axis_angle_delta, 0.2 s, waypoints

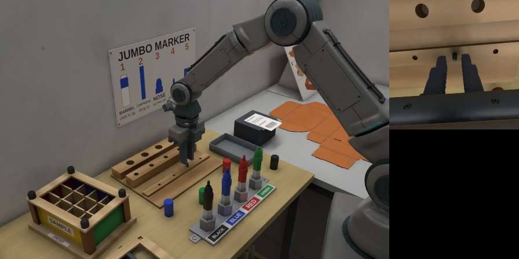R 596 -149 41, 0 0 -100, -30 -95 0, 19. Camera 204 667 652, 36 -79 -49, -91 -41 0

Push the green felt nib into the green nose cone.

position: -0.1 -0.1 -1.4; rotation: -0.20 -0.96 -0.18 0.1
